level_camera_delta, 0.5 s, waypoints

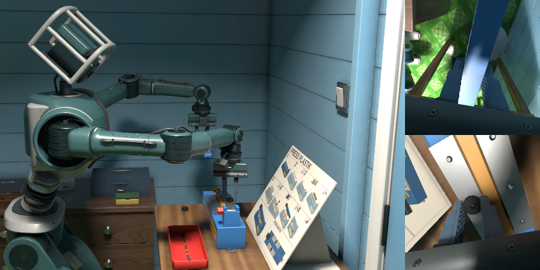R 99 579 1726, 0 100 -1, -100 0 10, 22. L 5 505 2187, 0 100 -1, 99 0 12, 25. Base. Camera 1477, 0 21 98, 100 -2 0

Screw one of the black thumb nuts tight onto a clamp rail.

R500500500500425500511 L500499500500500500475 B500500500
